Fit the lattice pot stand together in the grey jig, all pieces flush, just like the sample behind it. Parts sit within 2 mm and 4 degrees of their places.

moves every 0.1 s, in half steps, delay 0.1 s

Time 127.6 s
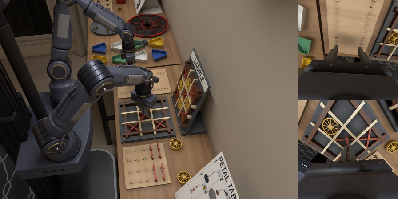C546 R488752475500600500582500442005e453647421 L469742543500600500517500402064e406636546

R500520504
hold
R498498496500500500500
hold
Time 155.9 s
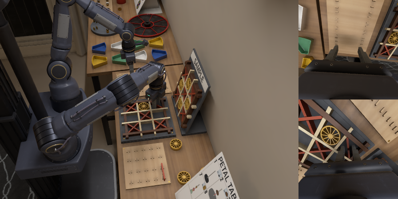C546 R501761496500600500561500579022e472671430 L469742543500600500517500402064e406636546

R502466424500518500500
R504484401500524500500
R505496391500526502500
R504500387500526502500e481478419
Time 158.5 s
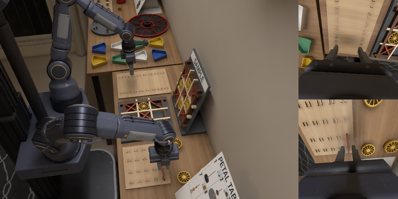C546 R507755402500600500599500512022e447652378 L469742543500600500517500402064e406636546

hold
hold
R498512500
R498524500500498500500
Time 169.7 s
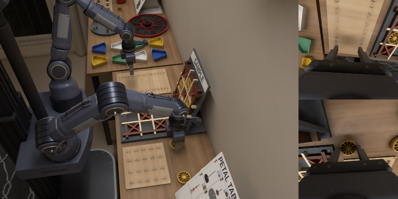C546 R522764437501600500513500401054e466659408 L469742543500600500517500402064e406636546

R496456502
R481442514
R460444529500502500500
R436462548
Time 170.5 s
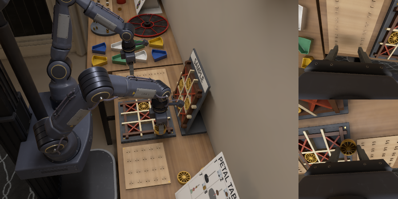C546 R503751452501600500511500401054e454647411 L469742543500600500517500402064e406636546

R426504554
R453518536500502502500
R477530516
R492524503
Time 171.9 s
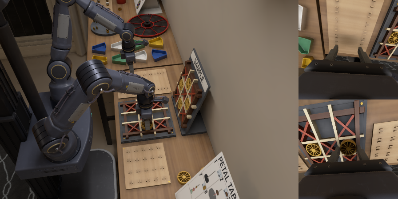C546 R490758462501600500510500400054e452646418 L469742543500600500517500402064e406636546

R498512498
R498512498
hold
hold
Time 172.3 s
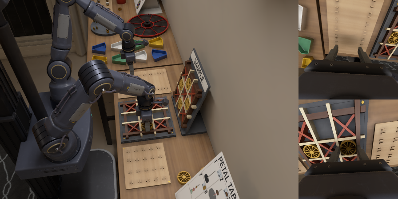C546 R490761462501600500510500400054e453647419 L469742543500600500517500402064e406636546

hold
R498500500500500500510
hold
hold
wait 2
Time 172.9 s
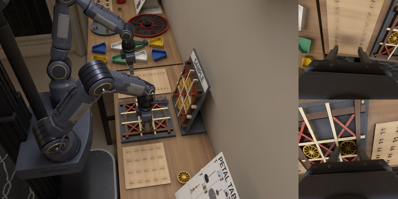C546 R490760462501600500510500400063e453647419 L469742543500600500517500402064e406636546

hold
R500486496500498500500
R503466490500496500500
R512460475502490500524
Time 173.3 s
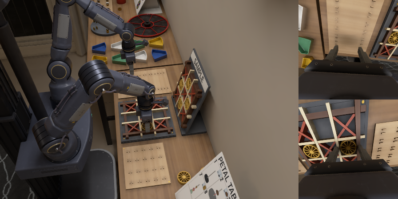C546 R490760462500600500510500401064e453646419 L469742543500600500517500402064e406636546

R524472450500478500500
R532490431500470500500
R536498427500466500500
R536502429500466500500
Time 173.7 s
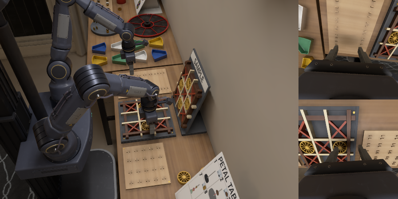C546 R495754453500600500525500403065e451645410 L469742543500600500517500402064e406636546

R536502427500466500500
R536504427500466500500
R534504429500468500500
R536504429500468498500
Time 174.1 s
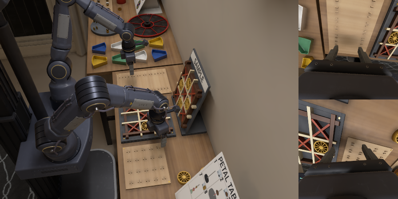C546 R503755437500600501549501413088e453648401 L469742543500600500517500402064e406636546

R536502427500466498500
R536502427500466500500
R536504429500466500500
R536504429500466500500
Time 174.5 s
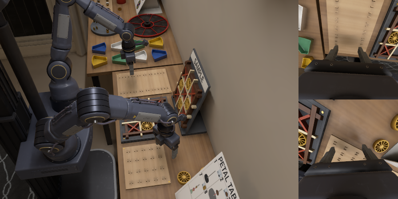C546 R511756421500600501569501427088e454651392 L469742543500600500517500402064e406636546

R534502429498466498500
R534502429498468498500
R534502431500468500500
R529502441500472500500
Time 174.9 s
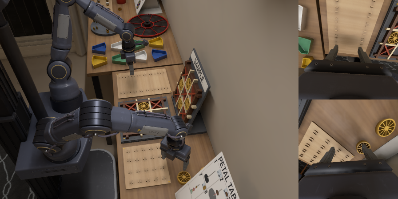C546 R520756406500600500585500447088e456656385 L469742543500600500517500402064e406636546

R520502456500480500500
R512500475500488498500
R503498490
hold
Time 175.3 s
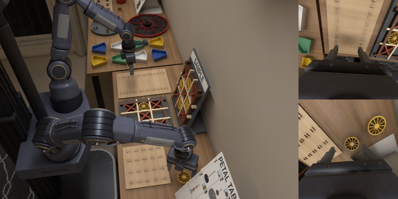C546 R525757396500600501592501461088e458660381 L469742543500600500517500402064e406636546

hold
hold
R498512502
R500524504
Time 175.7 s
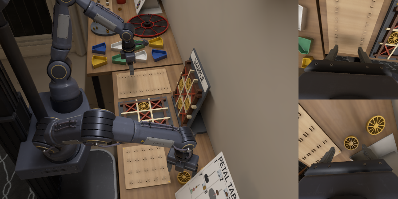C546 R525757396500600501592500462088e458660381 L469742543500600500517500402064e406636546

R500528504
R498524504
R498518502
R498510500
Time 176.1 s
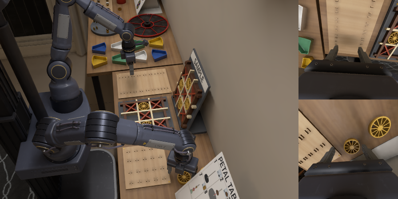C546 R525763397500600501592500462088e460662381 L469742543500600500517500402064e406636546

hold
R498500500
R500498500498500500460
R500498500498500500460
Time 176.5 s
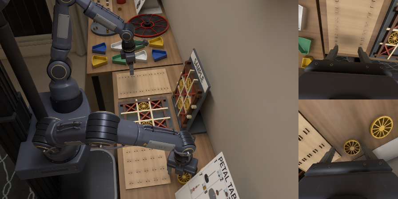C546 R525764397500600501592500461088e461663381 L469742543500600500517500402064e406636546

R498498500500500500460
hold
R498498500500500500460
R498498502500500500460
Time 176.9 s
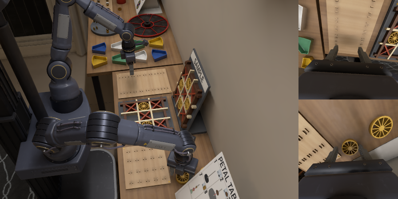C546 R525764397500600500592500461059e461663381 L469742543500600500517500402064e406636546

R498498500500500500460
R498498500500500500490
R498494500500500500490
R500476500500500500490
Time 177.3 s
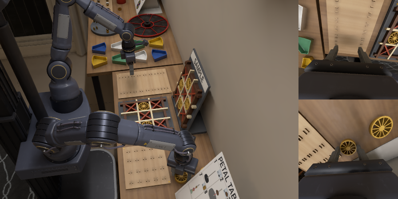C546 R525764397500600500592500461053e461663381 L469742543500600500517500402064e406636546

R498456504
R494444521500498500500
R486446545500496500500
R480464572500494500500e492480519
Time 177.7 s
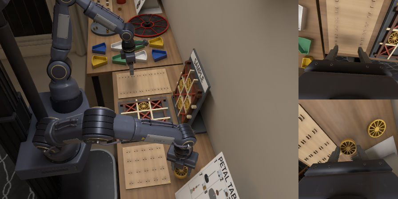C546 R524755400500600500593500462054e458660382 L469742543500600500517500402064e406636546

R476484594500494500500
R473496605500492500500
R473496607500492500500
R473496603502492500500
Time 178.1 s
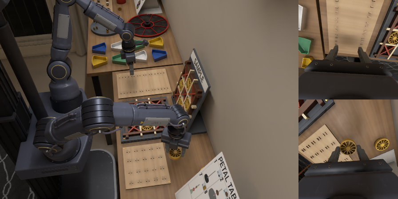C546 R519752420500600500595500467053e457655388 L469742543500600500517500402064e406636546

R472496601502492500500
R473496603500492500500
R473496605500492500500
R472498601500492500500
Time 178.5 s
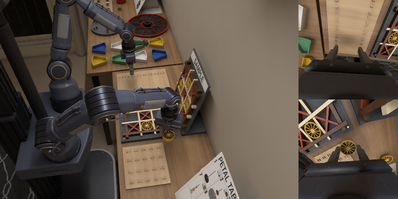C546 R513751442500600500596500473053e460654398 L469742543500600500517500402064e406636546

R471496605502492500500
R473496603502492500500
R474496601500492500500
R476500594500492500500
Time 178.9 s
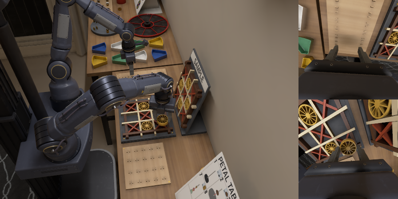C546 R508751465500600500598500479053e462655410 L469742543500600500517500402064e406636546

R477508586500494500500
R484520552
R492530523502498500500
R496522504
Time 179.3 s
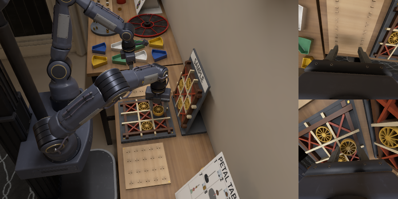C546 R504754480500600500598500482053e464658422 L469742543500600500517500402064e406636546

R498506498
hold
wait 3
R500500498500496498500
R500504498500492498500
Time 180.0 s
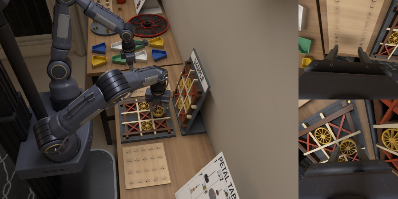C546 R504756480500600500599500483053e465659423 L469742543500600500517500402064e406636546

R500506498
R498508498
R498510498
R498514498
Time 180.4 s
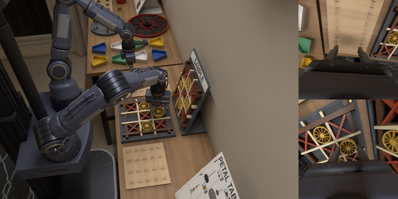C546 R504757480500600500599500486053e466660423 L469742543500600500517500402064e406636546

R500514500
R500514502e510514499
R500512502
hold
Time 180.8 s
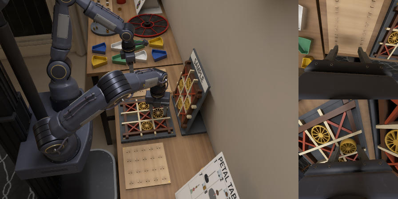C546 R503759479500600500599500486053e467661423 L469742543500600500517500402064e406636546

R500510502
hold
R500508502
R500500502
R500490502
R500482502
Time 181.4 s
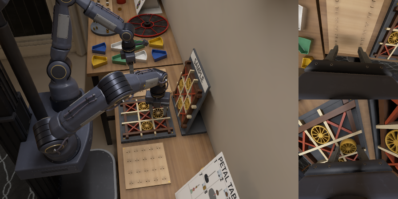C546 R503759479500600500599500486053e467661423 L469742543500600500517500402064e406637546

R500476502
R498484500
hold
hold
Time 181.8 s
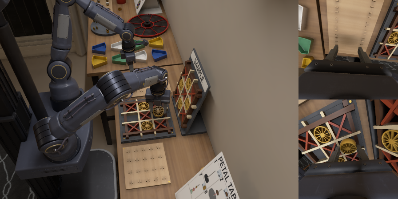C546 R504756480501600500599500486053e466660422 L469742543500600500517500402064e406636546

hold
hold
hold
R500498496
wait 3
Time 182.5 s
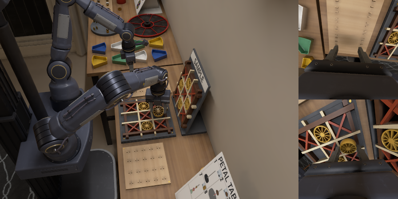C546 R504756480500600500599500486053e466660422 L469742543500600500517500402064e406636546

R498500500488498503500
R498500500474496504500
R498500500470496505500
R498498498470498507500
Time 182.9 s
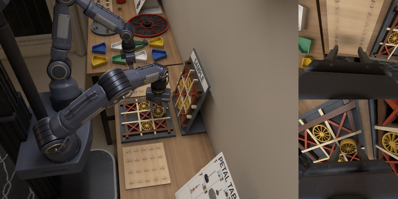C546 R504756480498599489599500488053e466661427 L469742543500600500517500402064e406636546

R498500496470498507500
R498500500472498504500
R498498500482498502500
hold
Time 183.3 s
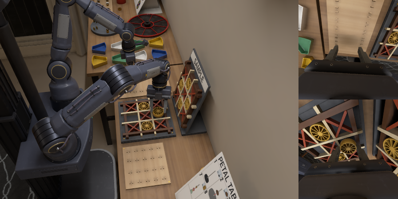C546 R504756480495595469599502489053e467667438 L469742543500600500517500402064e406636546

hold
R500500496
R500504496
R500506496
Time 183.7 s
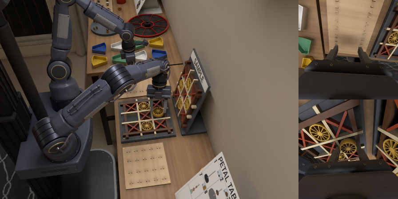C546 R504756480495594467599502489053e467667440 L469742543500600500517500402064e406636546

R500508498
R500510498
R498512498
R498510498
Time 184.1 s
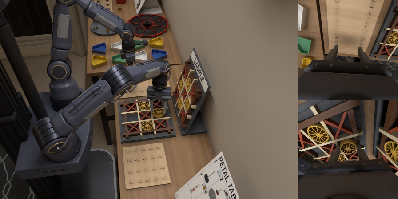C546 R504758480495594467599502489053e467668440 L469742543500600500517500402064e406636546

R500506498
hold
R498500498
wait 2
R498500498500500502511
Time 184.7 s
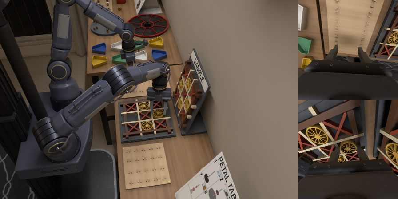C546 R504760480495594468599501489053e467669441 L469742543500600500517500402064e406636546

hold
hold
hold
R500502498
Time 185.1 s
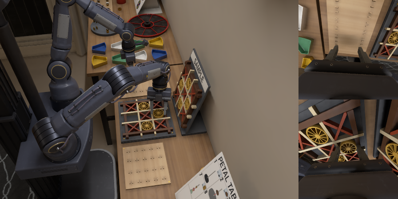C546 R504760480494594467599502489057e467669441 L469742543500600500517500402064e406636546

hold
R501490494500502500500
R503468488502504498500
R508460471504512498516
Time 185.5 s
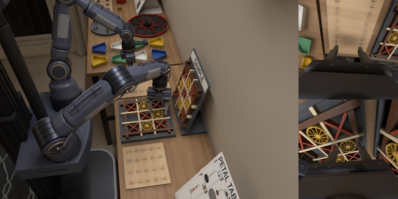C546 R504759479494594467599502489064e467669440 L469742543500600500517500402064e406636546

R514472447506524496500
R518492428505530494500
R521500422505532494500
R524502424505534494500
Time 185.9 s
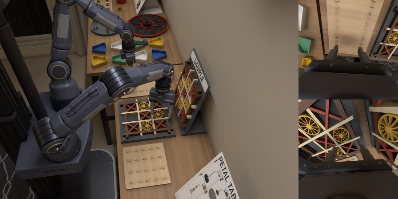C546 R507754469493596472597499474080e466663431 L469742543500600500517500402064e406636546

R528502423505534494500
R528502427505532494500
R534500427507532493500
R536502431507532493500
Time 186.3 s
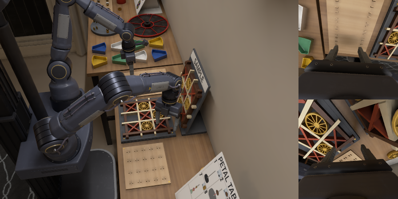C546 R513754453491597478587497451080e466660420 L469742543500600500517500402064e406636546

R540502430505534494500
R545502434505534494500
R547502434505532492500
R547502434505532492500
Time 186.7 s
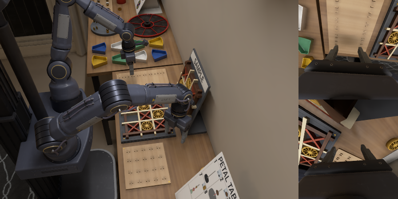C546 R522755438491598485572496431080e467661412 L469742543500600500517500402064e406636546

R547502436505532494500
R547502436505534494500
R547504434505534492500e515528467
R549502434507532491500
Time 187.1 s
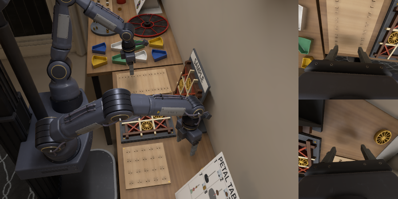C546 R533756425493599491552496415080e470665406 L469742543500600500517500402064e406636546

R549502434507532493500
R547502436505532494500
R545502438505532492500
R539502444505528494500
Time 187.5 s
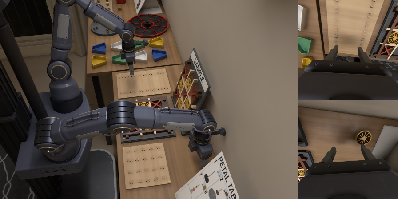C546 R544757410496600497530498404080e473672399 L469742543500600500517500402064e406636546

R530500457504522496500
R518500476502512496500
R507500489
R500498498
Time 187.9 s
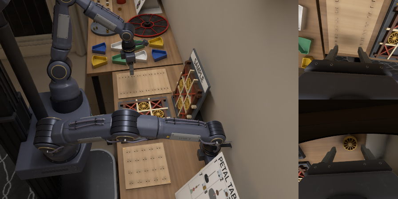C546 R551757401500600500514500401080e475678396 L469742543500600500517500402064e406636546

hold
hold
hold
hold
R498498502
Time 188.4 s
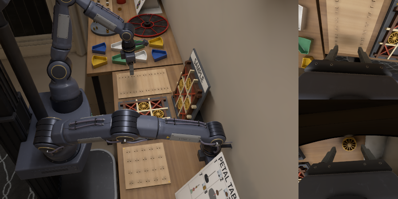C546 R551757401500600500513500401080e475678396 L469742543500600500517500402064e406636546

hold
hold
R498498500500502500500
hold
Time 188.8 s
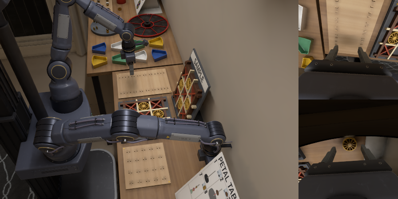C546 R551757401500600500513500401080e475678396 L469742543500600500517500402064e406636546

R498500500
R498510502
R498522502
R498528502
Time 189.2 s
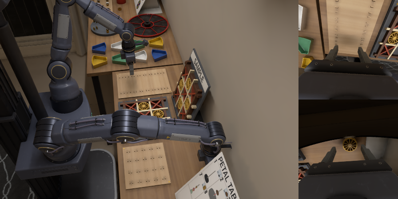C546 R551759402500600500513500401080e476679397 L469742543500600500517500402064e406636546

R498524502
R498518502
R498510500
R498504500
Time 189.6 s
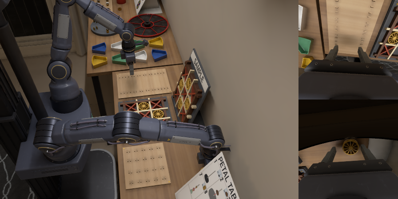C546 R551764402500600500513500401080e477681397 L469742543500600500517500402064e406636546

hold
hold
R498498500500500500460
R498498500500500500460
R498498500500500500460
